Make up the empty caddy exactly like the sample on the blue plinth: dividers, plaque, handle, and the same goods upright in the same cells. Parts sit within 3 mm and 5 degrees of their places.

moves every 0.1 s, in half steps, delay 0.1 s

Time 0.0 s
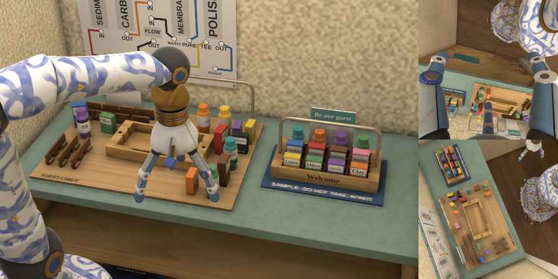C536 R477690481501600500415501552142t500418647i571541647m429541647e411617434

hold
R500498500t500506500i495497500m505497500
R500496500t500512500i490494500m510494500
Rt500511500i490494500m510494500
Rt500509499i491495499m509495499
Rt500506500i491495500m509495500
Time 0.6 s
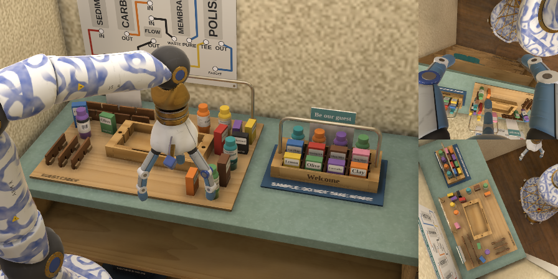C536 R477690481501600500415500552125t500429647i561535647m439535647e411617434

Rt500505500i490495500m510495500
Rt500506500i490494500m510494500
Rt500507500i490494500m510494500
Rt500508500i490494500m510494500 B504501503
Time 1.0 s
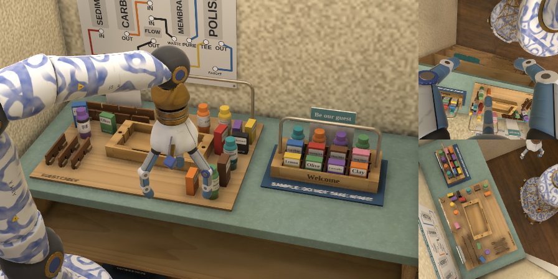C536 R477690481501600500415500552103t500437647i550529647m450529647e411617434

Rt500508500i490494500m510494500 B512504509
Rt500508500i490494500m510494500 B520507515
Rt500508500i490494500m510494500 B527509520
Rt500508500i489494500m511494500 B533511525
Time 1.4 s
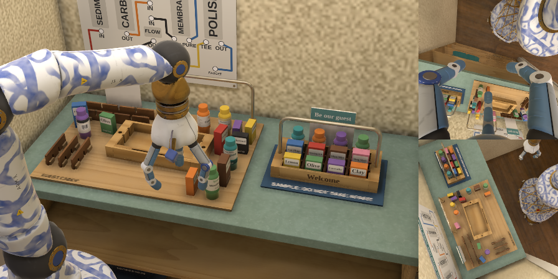C536 R477690488501600501413500550077t500447647i538522647m462522647e412617440

Rt500511500i489494500m511494500 B538512529
Rt500512500i489494500m511494500 B542514533
Rt500512500i489494500m511494500 B544515534
Rt500512500i495497500m505497500 B545516534
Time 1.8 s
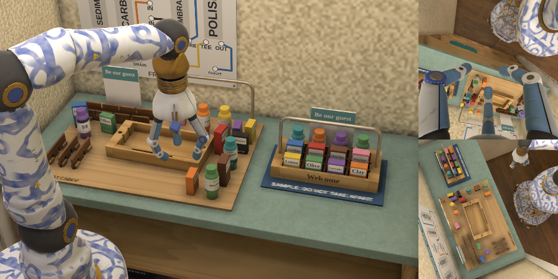C536 R476690511501600501409500542049t500460647i525515647m475515647e415617457

Rt500513500i496497500m504497500 B543515533
Rt500512500 B540514531
Rt500505498i491495496m509495496 B536512528
Rt500502500i499500500m501500500 B531510524
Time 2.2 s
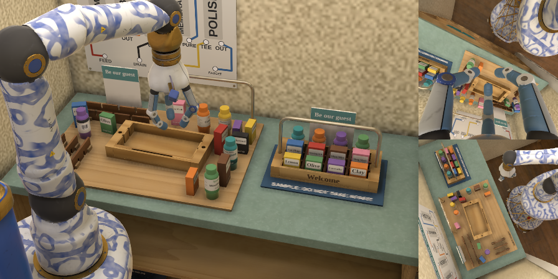C536 R471690538501600501406501533029t500476647i519511647m481511647e417617478

Rt500502500i501501500m499501500 B525508519
B517505512
B509503506
hold
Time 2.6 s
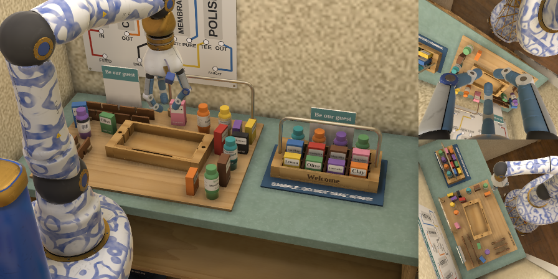C536 R467690553501600500404501527024t500479646i517510646m483510646e417617490

hold
hold
hold
hold
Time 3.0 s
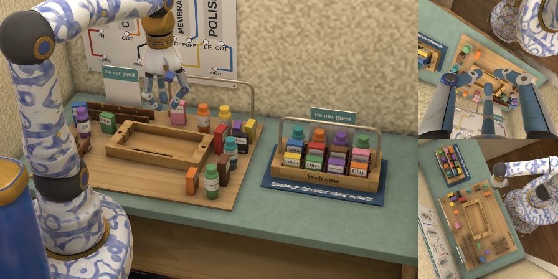C536 R467690554501600501404500527025t500480646i518510646m482510646e416617491

R498500501
R493508513500506500500
R483516529500514500500
R469526551500524500500
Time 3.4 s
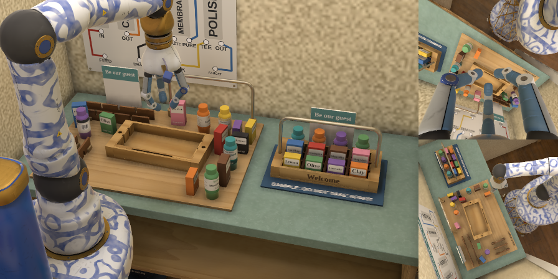C536 R466691556501600501405500530025t500480646i518510646m482510646e417617491

R460534565500532500500
R453540576500536500500
R452542580500536500500
R452544580500538500500
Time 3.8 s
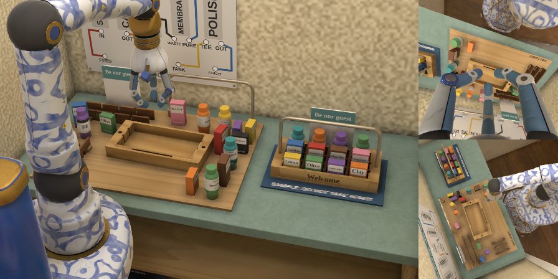C536 R457699571501600500415501553025t500480646i518510646m482510646e418617501

R452544580503538500500
R452542580503536500500
R452542580503538500500
R451544583503538500500
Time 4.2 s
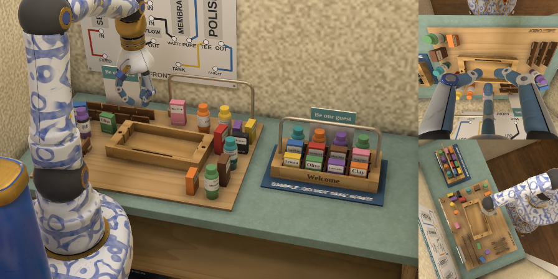C536 R446708589501600500433501575025t500480646i518510646m482510646e419618516

R453542582503538500500
R450542581502538499500
R450542581502538499500
R452542580503538500500
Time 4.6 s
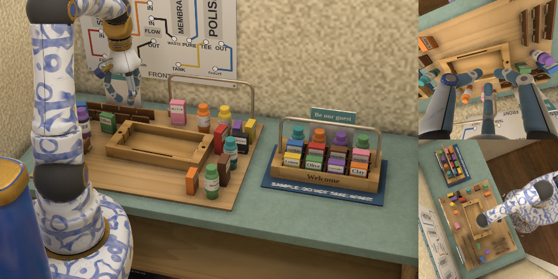C536 R435718607501600499458501591025t500480646i518510646m482510646e417623533

R451544583503538500500
R451544583503538500500
R453542582503538500500
R453542582503536500500
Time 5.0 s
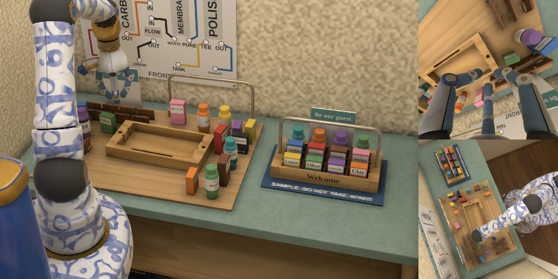C536 R424728625500600499486501599025t500480646i518510646m482510646e413632550

R453544579503536500500
R457546574502534499500
R458548569502532499500
R465552559503526500500
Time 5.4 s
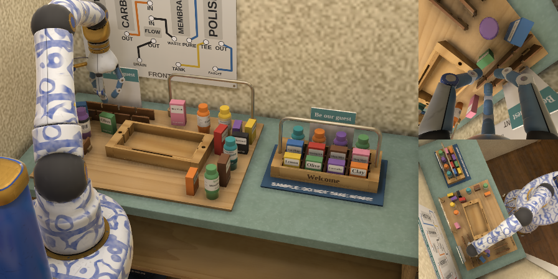C536 R414738642500600499513501599025t500480646i518510646m482510646e408646565

R475552546503520500500
R486540527503512500500
R493528513503506500500
R498514504
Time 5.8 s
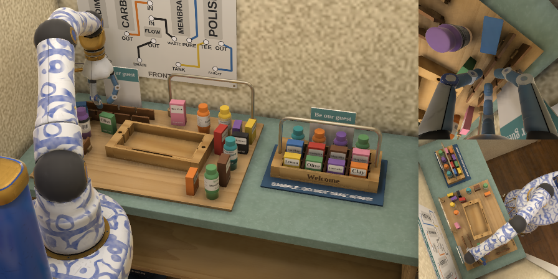C536 R409748650500600499526501596025t500480646i518510646m482510646e405659574

hold
hold
R500498500
hold
hold
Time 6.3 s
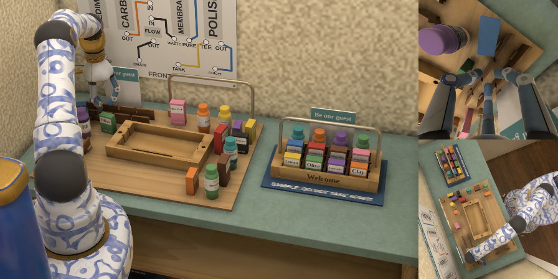C536 R409749650500600500527500596025t500480646i518510646m482510646e405660574

R503512503
R502524506503500500500
R502534506
R503536503
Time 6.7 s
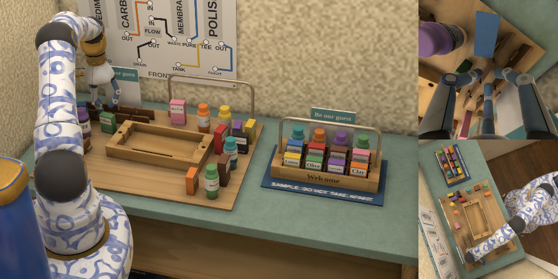C536 R409753651500600501527499596025t500480646i518510646m482510646e405661575

R503530503
R501522502
hold
R499504498
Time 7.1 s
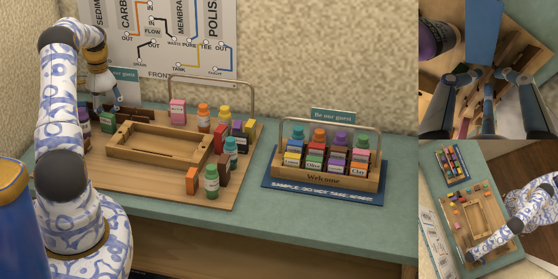C536 R410759652500600501527499596025t500480646i518510646m482510646e405665577

R500500500
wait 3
Rt500504500i496498500m504498500
hold
Rt500505500i496498500m504498500
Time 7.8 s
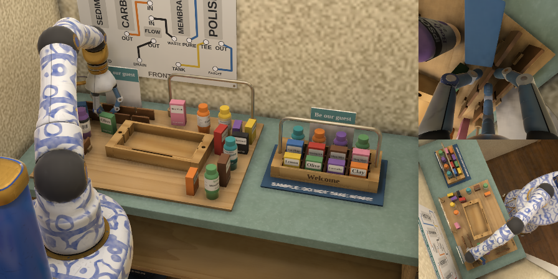C536 R410759652500600501527499596023t500481646i517510646m483510646e405665577

Rt500504500i496497500m504497500
Rt500504500i496497500m504497500
Rt500504500i496497500m504497500
Rt500501500i496497500m504497500
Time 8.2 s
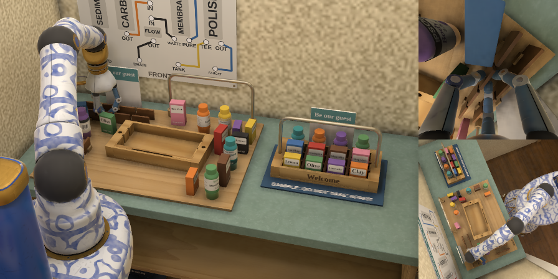C536 R410759652500600501527499596012t500486647i512507647m488507647e405665577

Rt500499500i495497500m501500500
Ri495497499m500500499
Ri494496499
Rt500507497i493496495m507496496
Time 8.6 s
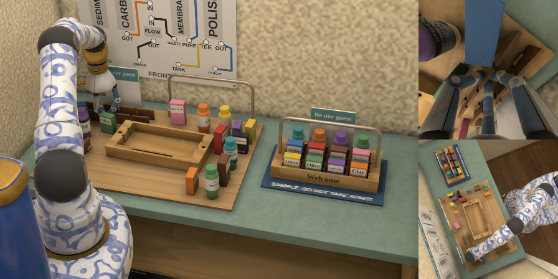C536 R410759652500600501527499596008t500485647i508505647m490506647e405665577

Rt500516492i484490488m518490489
Rt500523487i476485479m526485481
Rt500523486i475484478m526485480
hold
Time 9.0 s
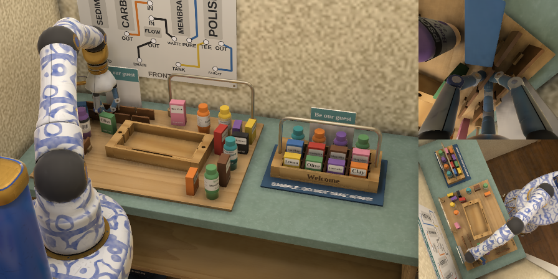C536 R410759652500600501527499596001t500488646i505504646m494504644e405665577

Rm524485480
hold
hold
R500484500
R504466499
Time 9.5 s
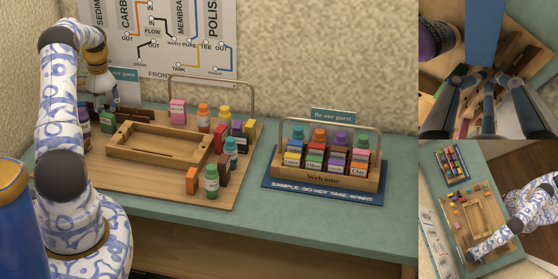C536 R410759652500600501527499596001t500488646i505504645m495504644e405665577

R524452498501502502500
R547446498
R571458492500502503500e531478491
R586470485501504504500
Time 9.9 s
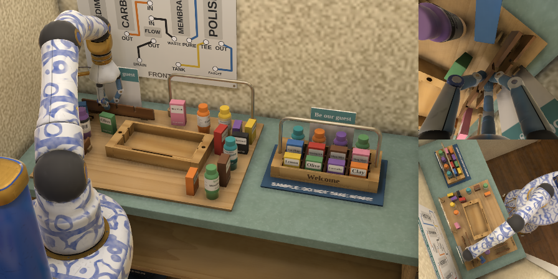C536 R415749652499600502528498596001t500488646i505504645m495504644e408660574

R589476470501504504500
R581480450500502503500
R568482435500502503500
R561484425
